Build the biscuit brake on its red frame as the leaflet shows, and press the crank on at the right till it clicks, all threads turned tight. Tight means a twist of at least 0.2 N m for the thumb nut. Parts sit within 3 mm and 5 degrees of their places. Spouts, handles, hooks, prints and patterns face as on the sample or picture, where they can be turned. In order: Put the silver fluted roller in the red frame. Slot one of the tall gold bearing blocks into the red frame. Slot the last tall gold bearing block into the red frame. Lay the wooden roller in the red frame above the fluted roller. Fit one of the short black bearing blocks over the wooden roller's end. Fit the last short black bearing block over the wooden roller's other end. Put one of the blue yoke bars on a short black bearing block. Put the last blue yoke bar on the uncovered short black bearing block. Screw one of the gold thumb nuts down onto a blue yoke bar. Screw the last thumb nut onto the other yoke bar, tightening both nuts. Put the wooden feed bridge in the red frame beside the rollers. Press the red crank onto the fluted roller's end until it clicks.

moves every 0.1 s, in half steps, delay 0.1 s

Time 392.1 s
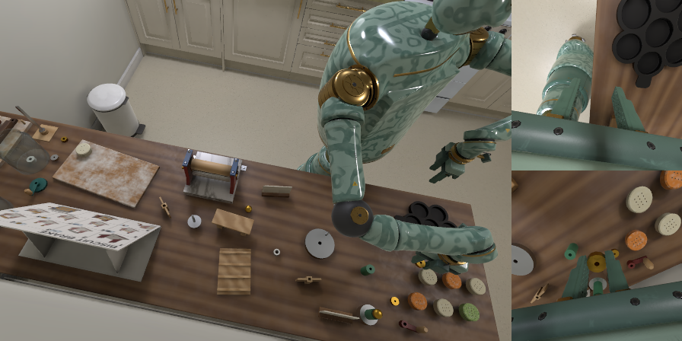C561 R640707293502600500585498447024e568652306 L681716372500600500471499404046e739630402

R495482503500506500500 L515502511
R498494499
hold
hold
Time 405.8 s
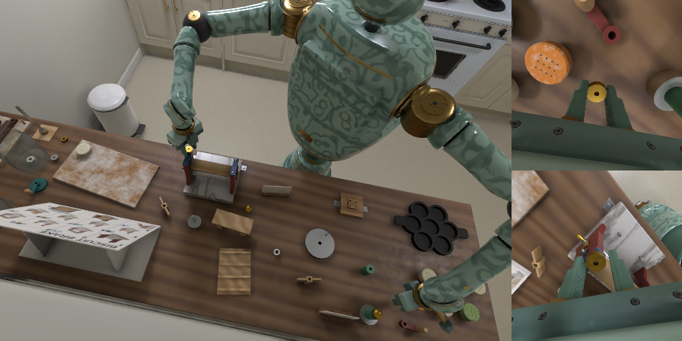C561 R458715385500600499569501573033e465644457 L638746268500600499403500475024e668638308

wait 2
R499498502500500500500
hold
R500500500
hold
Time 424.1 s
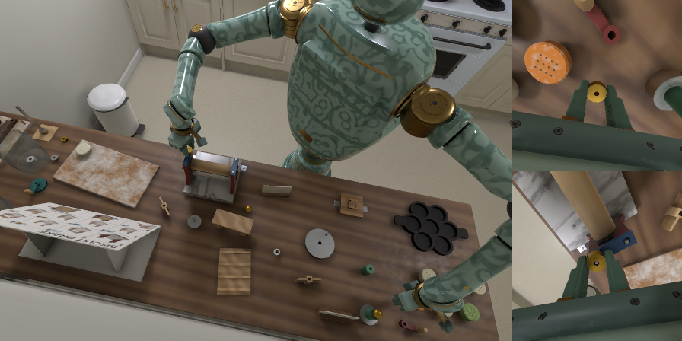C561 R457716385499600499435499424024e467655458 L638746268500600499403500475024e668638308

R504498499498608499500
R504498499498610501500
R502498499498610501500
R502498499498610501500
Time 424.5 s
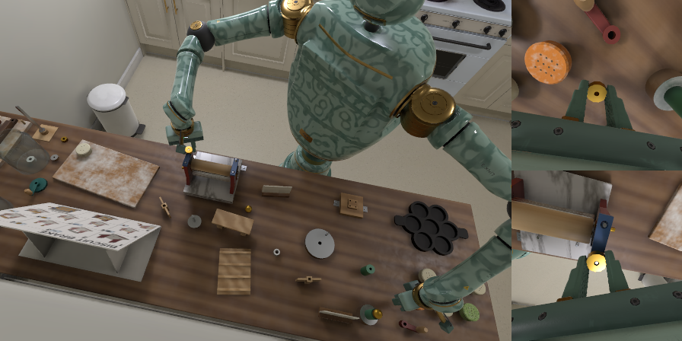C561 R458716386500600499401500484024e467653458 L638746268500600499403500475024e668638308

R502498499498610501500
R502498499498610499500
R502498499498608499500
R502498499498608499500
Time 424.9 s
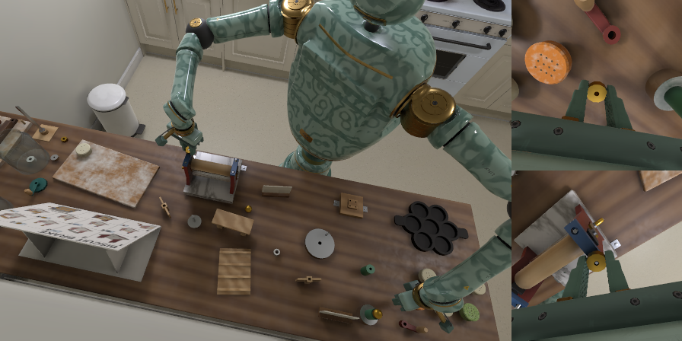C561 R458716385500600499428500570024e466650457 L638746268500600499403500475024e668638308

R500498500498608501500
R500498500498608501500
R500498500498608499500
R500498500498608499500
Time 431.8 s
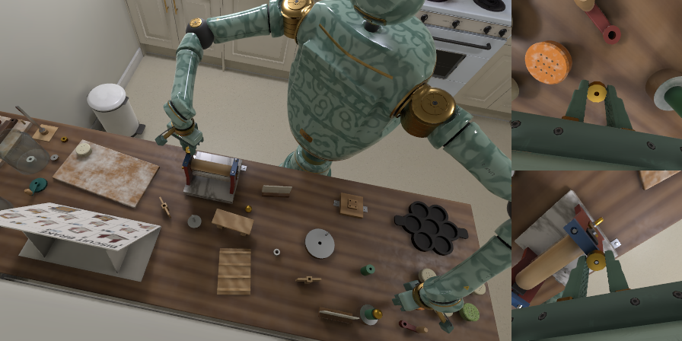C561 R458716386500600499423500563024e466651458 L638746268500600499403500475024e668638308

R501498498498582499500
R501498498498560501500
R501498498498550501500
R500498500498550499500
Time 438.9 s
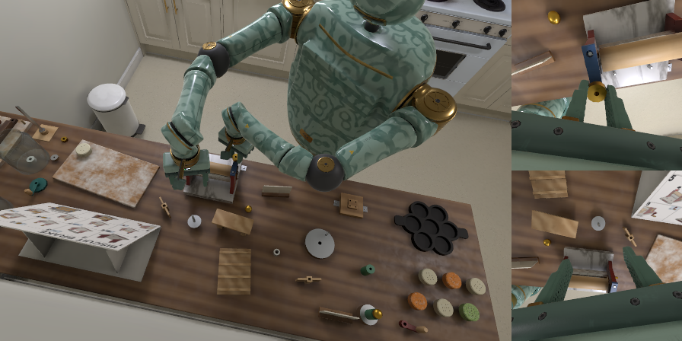C561 R469684337497599489402495483072e481640414 L498714378499600499417500556024e554650332

L500514500
hold
hold
hold
L500502500500544500500
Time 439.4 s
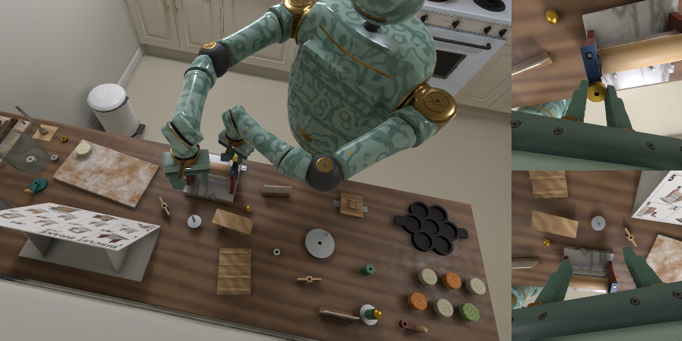C561 R469684337497599489402495483072e481640414 L498716378499600499417500556024e554651333

L500502500500588500500e506524502
L500502500500604500500
L500502500500606500500
L500502500500606500500
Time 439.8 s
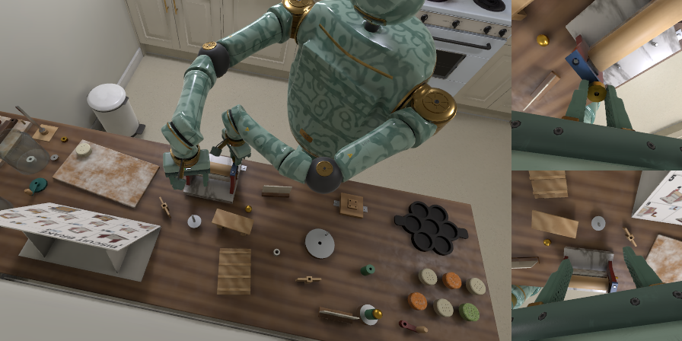C561 R469684337497599489402495482072e481640414 L498716378500600499465501594024e555655333

L501502498500606500500
L501502498499606502500
L501502498499606502500
L501502498498608499500
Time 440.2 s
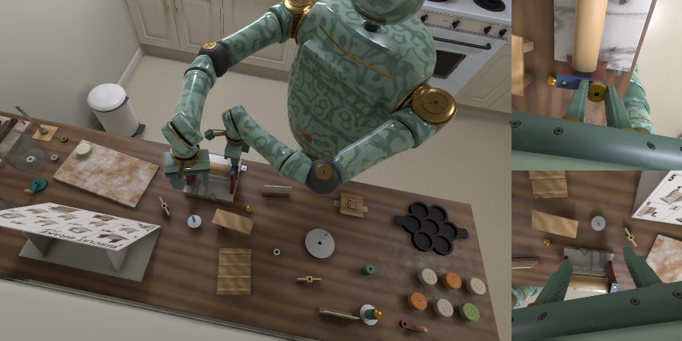C561 R469684337497599489402495483072e481640414 L498716378499600499543501591024e556658334

L501500498498606499500
L501500498498606501500e506522506
L501500498498606501500
L499500498500604500500
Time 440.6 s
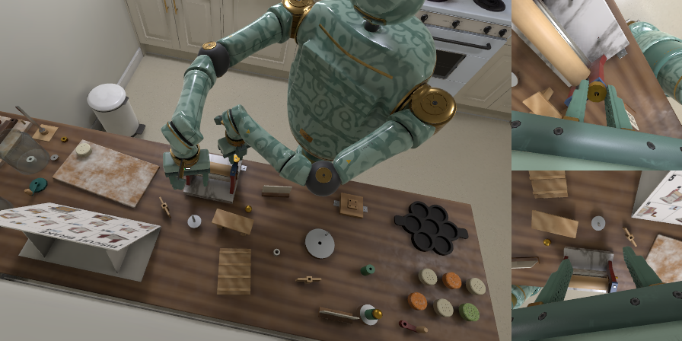C561 R469684337497599489402495483072e481640414 L499716378499600499591501541024e556661335

L499500498500604500500
L499500498498604501500
L499500498498604501500
L499500498499604502500
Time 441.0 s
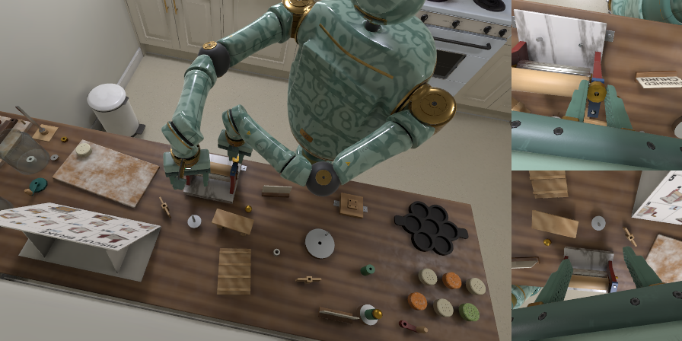C561 R469684337497599489402495482072e481640414 L499716378500600499593500464024e557664336

L499500498499604502500e506520506
L497500497498604501500
L497500497499604502500
L497500497499604502500
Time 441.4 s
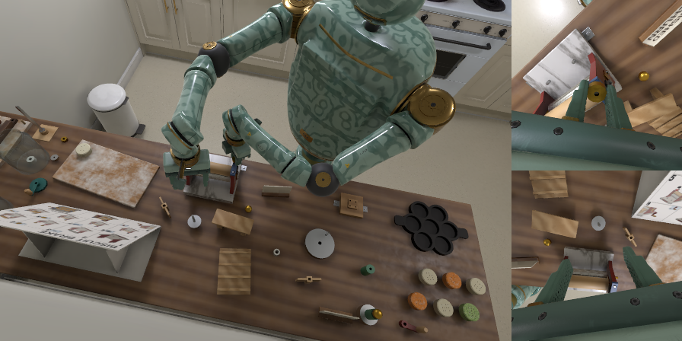C561 R469684337497599489402495482072e481640414 L499716378500600499540499408024e558668337

L496500499498606501500
L496500499499604502500
L496500499499604502500e505516510
L496500499498604501500
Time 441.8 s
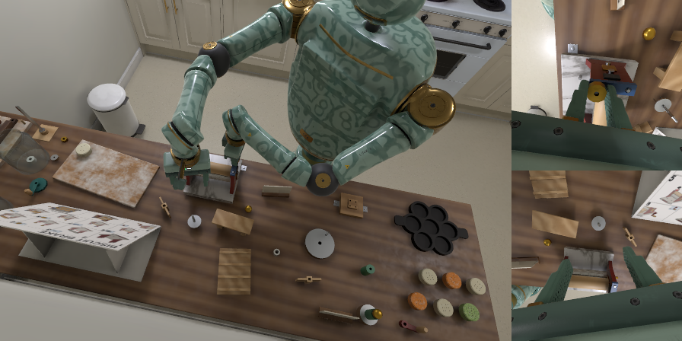C561 R469684337497599489402495482072e481640414 L499716378500600499462499407024e559670338

L496500499499598502510
L496500499499564502509
L498500499499526502500
L499498502500508500500
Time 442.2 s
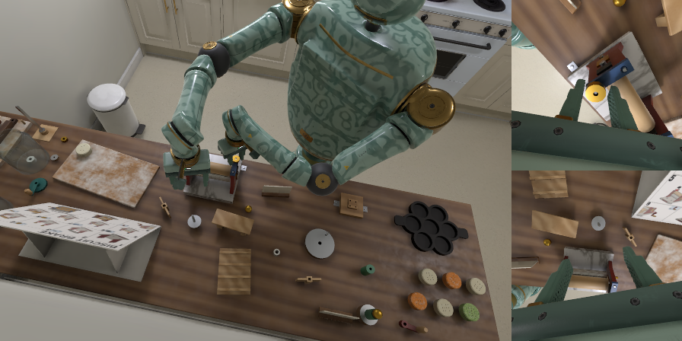C561 R469684337497599489402495483072e481640414 L498717378500600499413499450033e559672340

hold
L502498501
hold
hold
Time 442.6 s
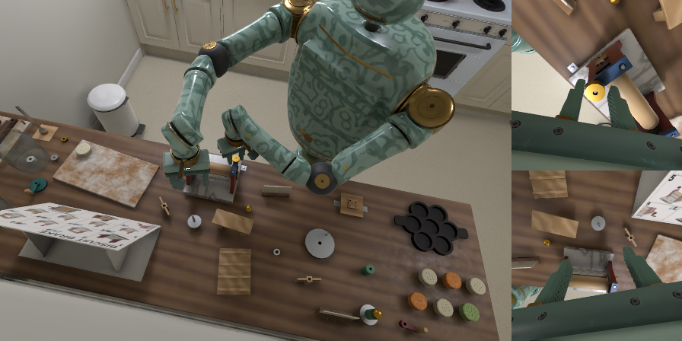C561 R469684337497599489402495483072e481640414 L498716378500600499411499454033e559672340

hold
L502498501500454500500
L502498501500408500500
L500500500500394500500e497494495
L500500500500392500500
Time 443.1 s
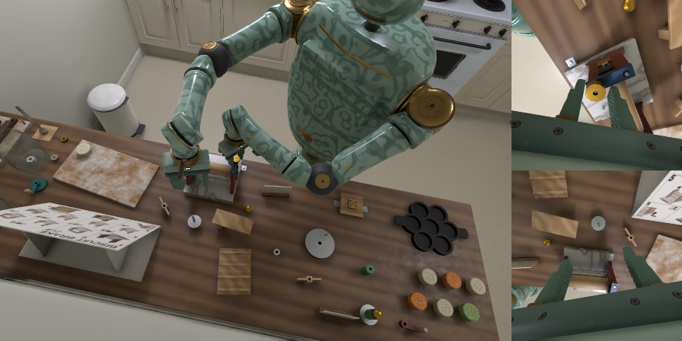C561 R469684337497599489402495482072e481640414 L499716378500600499432499427033e559671339

L501500502500392500500
L502498501500392500500
L502498501500392500500
L500500500500392500500e499492496
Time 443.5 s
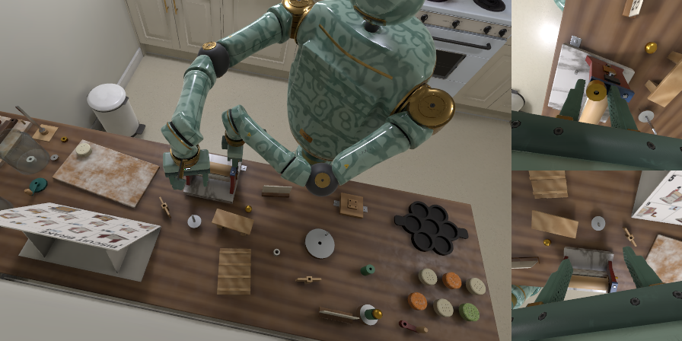C561 R469684337497599489402495483072e481640414 L498716378500600499507499400033e558668338

L500500500502392501500
L501500502502392501500
L502498501500394500500
L500498500500394500500
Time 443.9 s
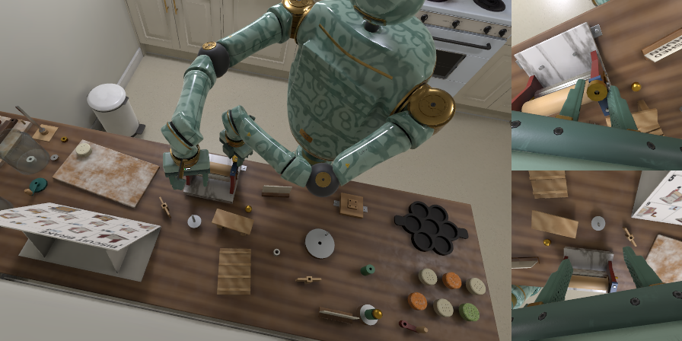C561 R469684337497599489402495483072e481640414 L498717378499600500578500438033e558666336

L502500501500392500500
L502498501500392500500
L502498501500392500500e497490497
L500500500500392500500
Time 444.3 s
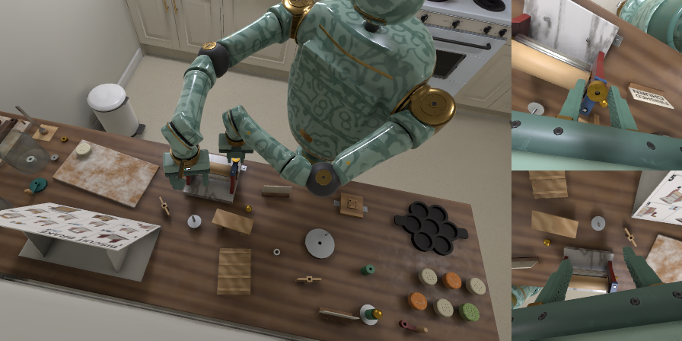C561 R469684337497599489402495483072e481640414 L498716378499600499597501524033e557662335

L500500500500392500500
L499498502502392501500
L501498502502394501500
L502500501500392500500
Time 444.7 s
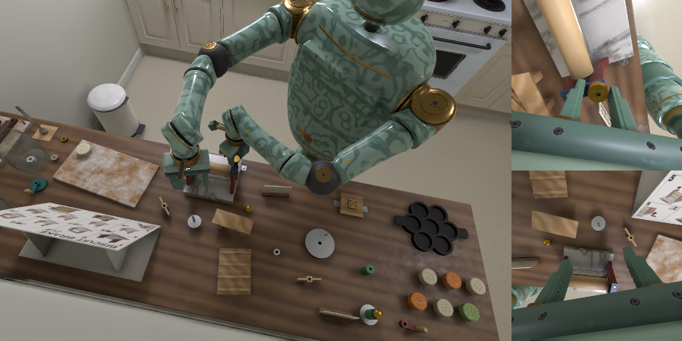C561 R469684337497599489402495482072e481640414 L498716378499600499557502582033e556659334

L502500501500392500500
L502500501502392501500
L500498500502392501500e499488498
L502498501500392500500
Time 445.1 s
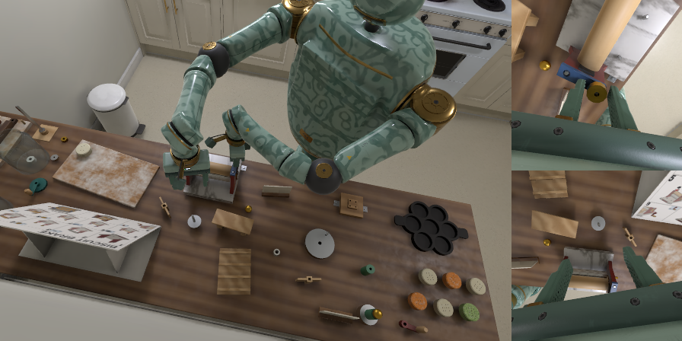C561 R469684337497599489402495482072e481640414 L498717378499600499479501598033e555655333

L502498501500394500500
L500500500502392501500
L500500500502392501500
L502498501500402500481
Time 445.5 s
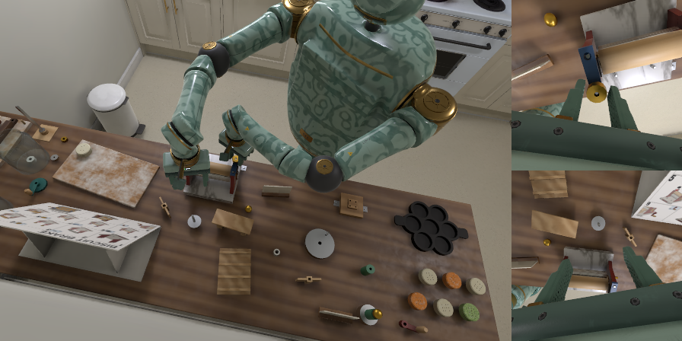C561 R469684337497599489402495482072e481640414 L498717378499600499409500542033e554650333

L502500501
L501502502500504500500
L499502502500556500500
L499502502500592500500
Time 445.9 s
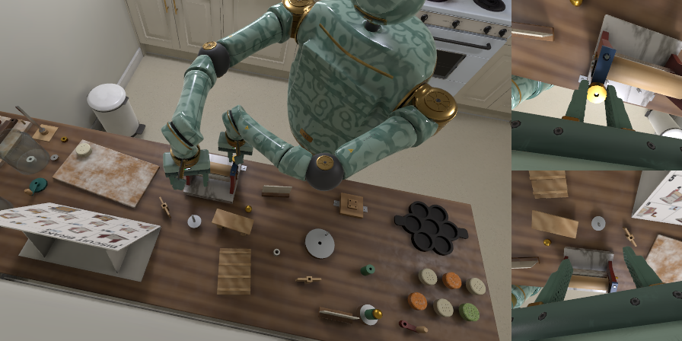C561 R469684337497599489402495482072e481640414 L498716378499600499401500514024e553649333

L502502501500606500500
L502502501500610500500
L502500501500610500500e505528504
L502500501500610500500
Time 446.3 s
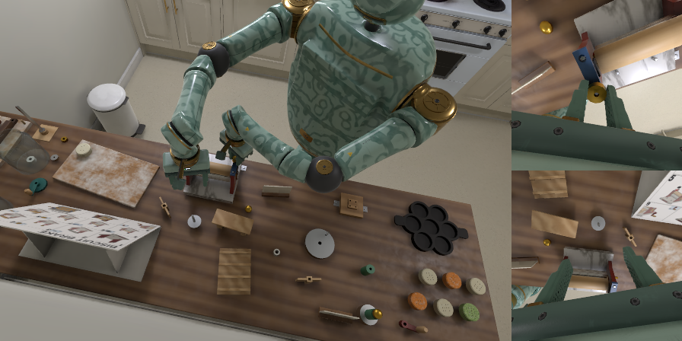C561 R469684337497599489402495483072e481640414 L498717378499600499445500583024e555654333

L502500501498608499500
L502500501498608499500
L502500499500608500500
L502500499498606499500
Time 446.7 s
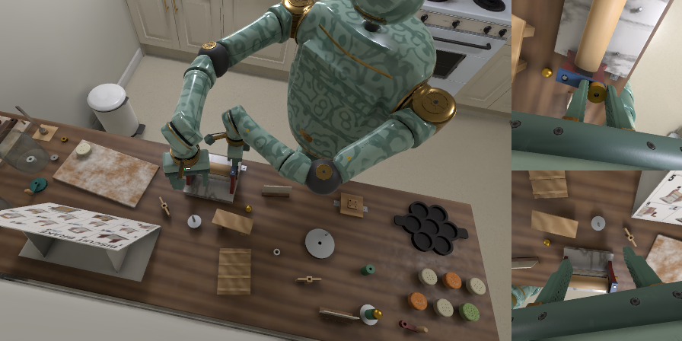C561 R469684337497599489402495483072e481640414 L498717378499600499514501599024e555657334

L501500498498608499500
L501500498498608499500
L501500496498608501500
L501500496498608499500e507522504
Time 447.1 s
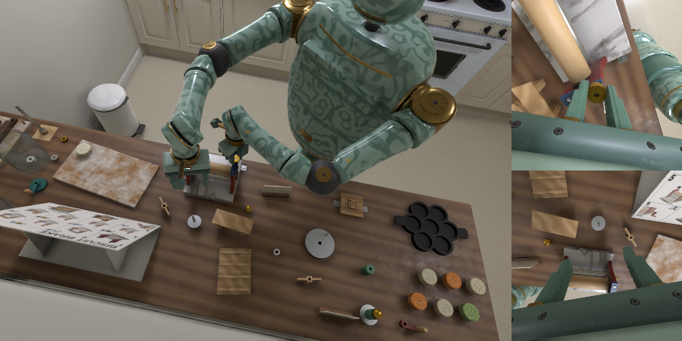C561 R469684337497599489402495483072e481640414 L498717378500600499587501549024e556661335

L499500496498606499500
L499500496499606502500
L499500496499606502500
L499500496498606501500
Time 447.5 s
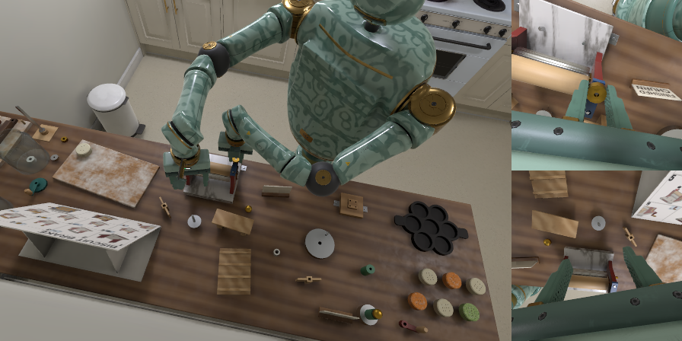C561 R469684337497599489402495483072e481640414 L499717378500600500598500480024e557665336

L497498495498606501500
L497498497498608501500
L497498497499606502500
L497498497499606502500
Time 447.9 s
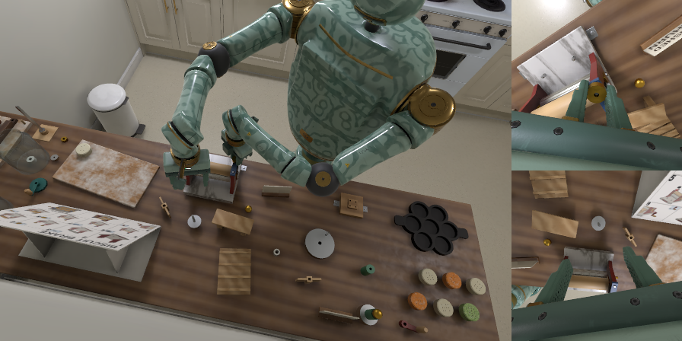C561 R469684337497599489402495482072e481640414 L499717378500600499544499410024e558667337

L497498497499608502500e505516510
L496498499499608502500
L496498499499608502500
L496498499499606502500
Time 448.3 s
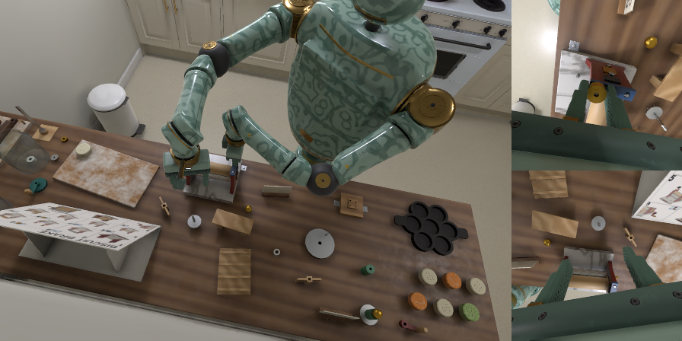C561 R469684337497599489402495482072e481640414 L499717378500600499465499406024e559670339

L496498499499606502500
L496498501499600502510
L496498501499564502509
L498498501500526500500
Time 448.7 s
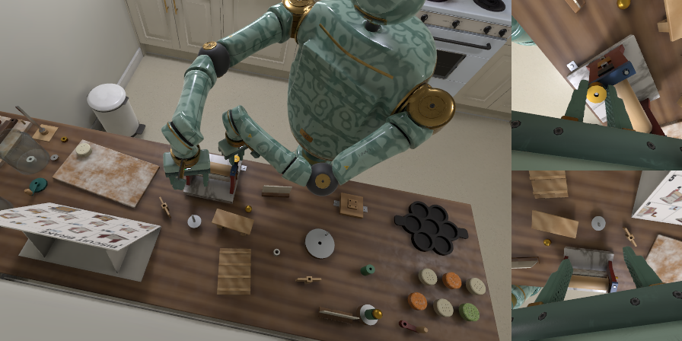C561 R469684337497599489402495482072e481640414 L499717378500600499411499455034e559672340

L502498501500508500500
hold
L502500501
hold
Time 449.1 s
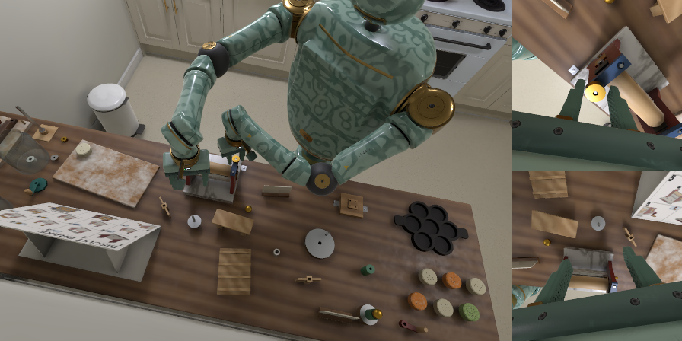C561 R469684337497599489402495482072e481640414 L498717378500600499408499461033e559672340

hold
hold
L500498500500454500500e500502500
L500498500500408500500
L502500501500392500500
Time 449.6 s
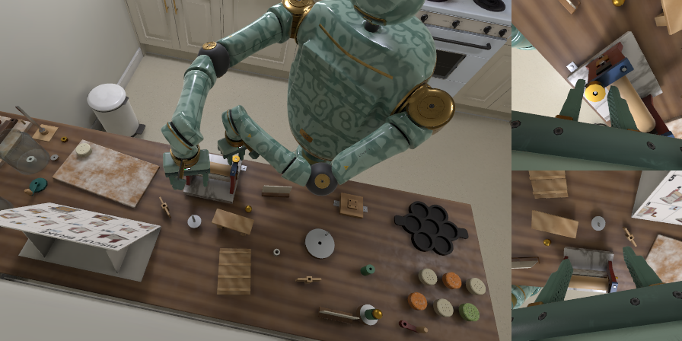C561 R469684337497599489402495483072e481640414 L498717378500600499420499440033e559672340

L502500501499390502500
L500500500501390502500
L500498500502390501500
L502498501500390500500e497492497
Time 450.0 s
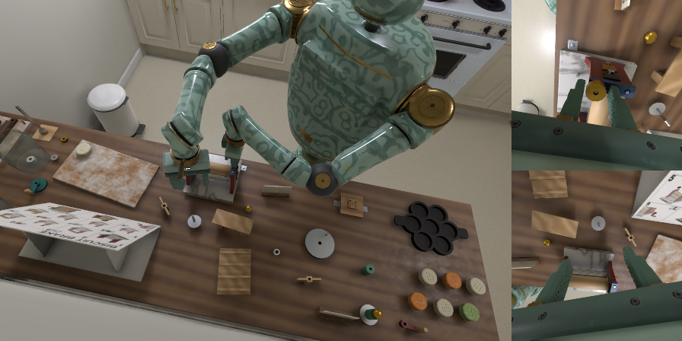C561 R469684337497599489402495483072e481640414 L498717378499600499490499400033e559669338

L502500501500392500500
L501500502502392501500
L500498500502390501500
L502498501500390500500
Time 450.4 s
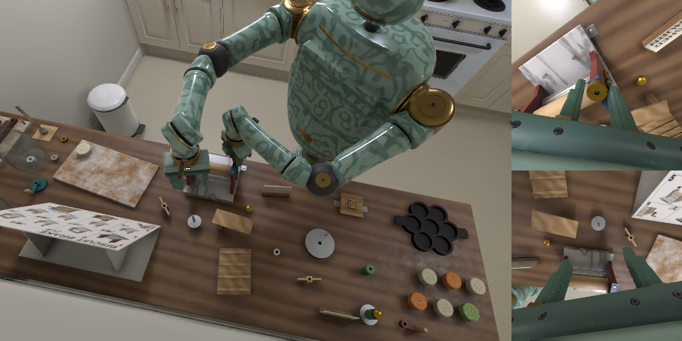C561 R469684337497599489402495483072e481640414 L498717378499600499567500426033e558667337

L500498500500390500500
L501500502500392500500
L502500501500390500500e497490497
L502500501502390501500
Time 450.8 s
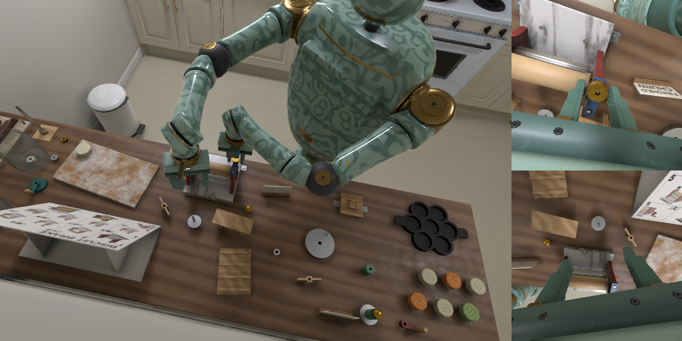C561 R469684337497599489402495483072e481640414 L498717378499600498599501510033e557663335

L500498500502392501500
L500498500502392501500
L502500501500390500500
L502500501501390498500
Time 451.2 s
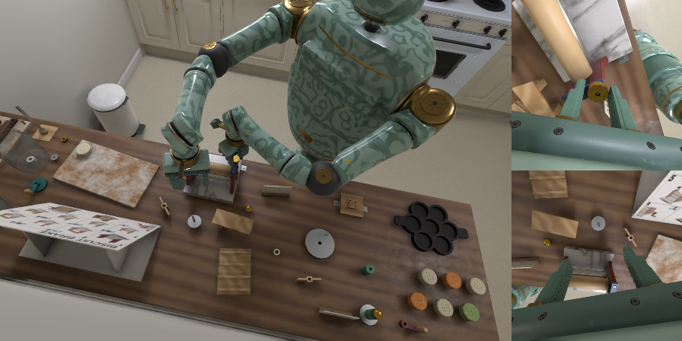C561 R469684337497599489402495482072e481640414 L498717378499600498559502580033e556659334

L501498502502392501500
L500498500502392501500e497488497
L500500500500392500500
L502500501500390500500
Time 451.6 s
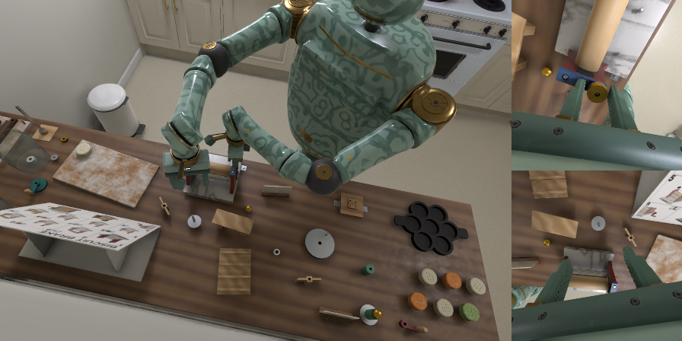C561 R469684337497599489402495482072e481640414 L498717378499600499481501598033e555656333

L502498501500390500500
L502498501502392501500
L500498500502390501500
L500500500500390500500
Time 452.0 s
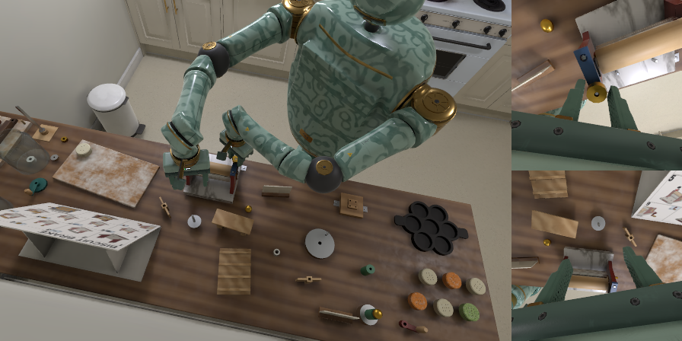C561 R469684337497599489402495482072e481640414 L498717378499600499420500560033e554652333

L501500502500400500481e495488503
hold
L500498500500504500500
L499498502500556500500
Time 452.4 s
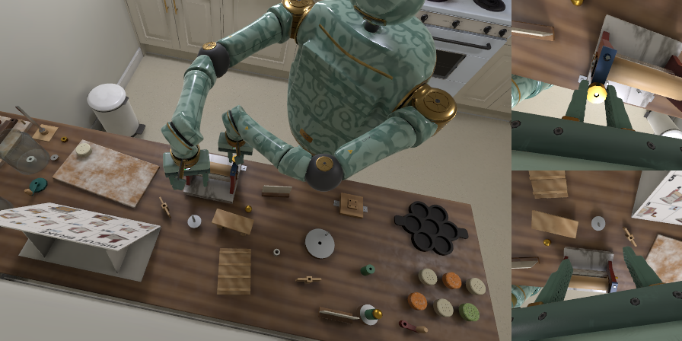C561 R469684337497599489402495482072e481640414 L498717378500600499401500515024e553650333

L499498502500592500500
L502498501500606500500
L502498501500608500500
L502498501500608500500
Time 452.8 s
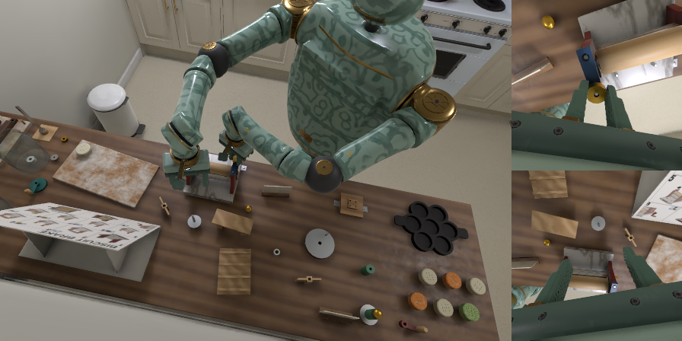C561 R469684337497599489402495482072e481640414 L498717378499600499430500571024e554652333

L502498501500606500500
L502498501500606500500
L502498501500608500500
L502496499498608499500e505522506
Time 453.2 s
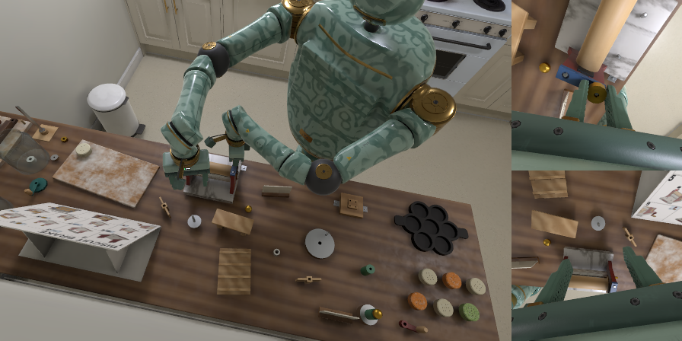C561 R469684337497599489402495483072e481640414 L498717378499600499503501600024e555656333

L502496499498608499500
L501496498498608499500
L501496498498606499500
L501496496498606499500
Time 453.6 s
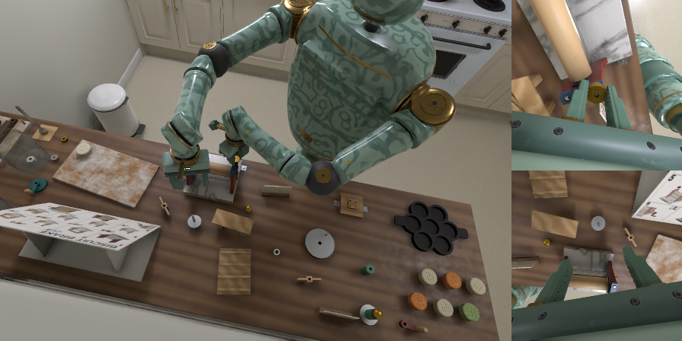C561 R469684337497599489402495483072e481640414 L498717378499600499575501566024e556661334

L501496496498608499500
L499496496498608501500
L499496496498608501500
L499496496498606501500
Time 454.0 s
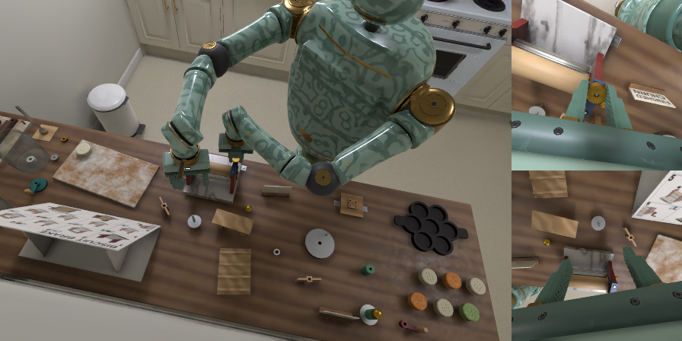C561 R469684337497599489402495483072e481640414 L499717378500600500598500480024e557664336

L497496495498606501500
L497496495498608501500e504516507
L497496497498606501500
L497496497499606502500
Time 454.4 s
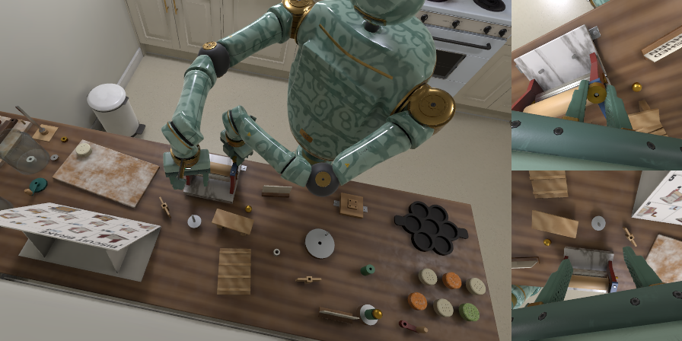C561 R469684337497599489402495482072e481640414 L499717378500600499561499421024e558667337

L497496497499608502500
L497496497499608502500
L496496499499606502500
L496494499499606502500
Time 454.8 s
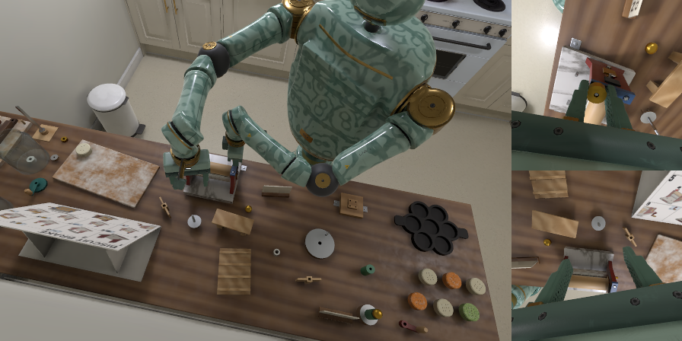C561 R469684337497599489402495482072e481640414 L499717378500600499485499401024e559669338

L496494499499606502500
L496494499499606502500e505514510
L496494501499600502510
L496494501499566502509
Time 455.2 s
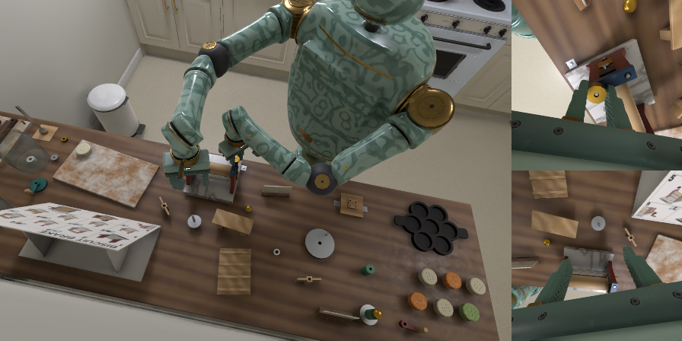C561 R469684337497599489402495482072e481640414 L499717378500600499418500442024e559672340

L498498501499528502500
hold
L502500501
L502498501500500500500
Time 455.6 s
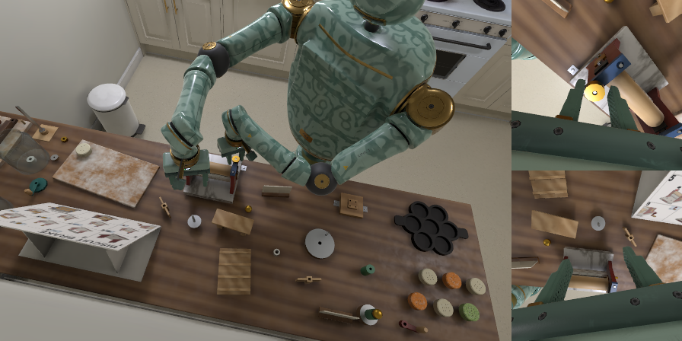C561 R469684337497599489402495482072e481640414 L498717378499600499408499461033e559673341

hold
hold
hold
L502500501502454501500
L502500501502408501500
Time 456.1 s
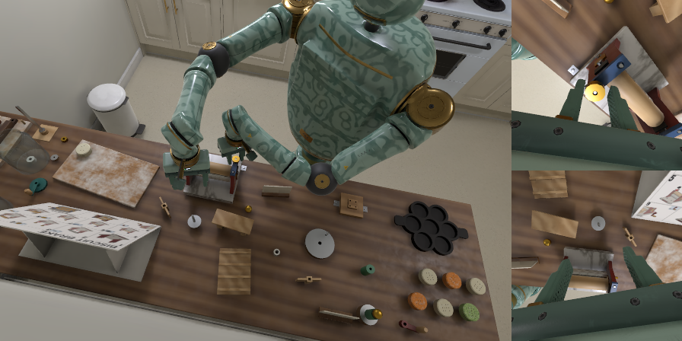C561 R469684337497599489402495482072e481640414 L498717378499600499410499457033e560673340

L500498500500392500500
L500498500500390500500
L502500501500390500500
L502500501500392500500e499494496
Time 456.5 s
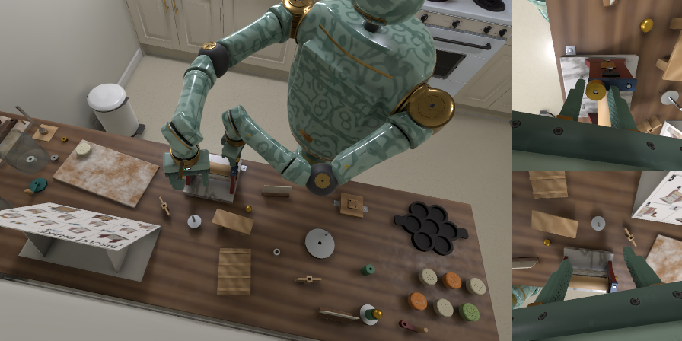C561 R469684337497599489402495482072e481640414 L498717378499600499470499405033e559670339

L500498500502392501500
L502498501502390501500
L502500501500390500500
L500500500500390500500
